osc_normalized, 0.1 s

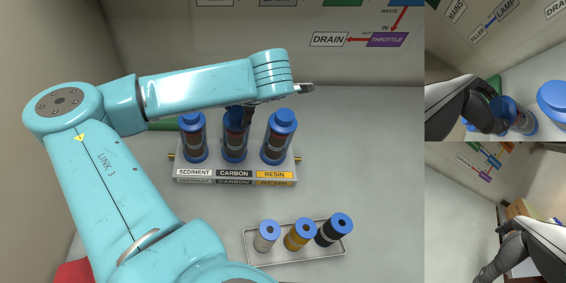R 460 -106 258, 0 0 -100, 100 0 0, 96, tips 15 -12 123, 21 106 124, 4 106 125. L 436 426 219, 0 0 -100, -56 -83 0, 51, tips 15 -14 124, 21 -80 125, 4 -80 125. Base. Camera 71 256 671, 48 32 -82, 53 -85 -2

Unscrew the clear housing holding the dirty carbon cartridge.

[0.000, 0.000, 0.000, 0.000, 0.000, 0.000, -1.00, 0.000, 0.000, 0.000, 0.000, 0.000, 0.000, 0.000, 0.000, 0.000, -0.002, 0.000, -0.003, -0.009, -0.003, -0.321, -0.07, 0.000, 0.000, 0.000, 0.000, 0.000, 0.000, 0.000, 0.000, 0.000, 0.000, 0.000, 0.000]
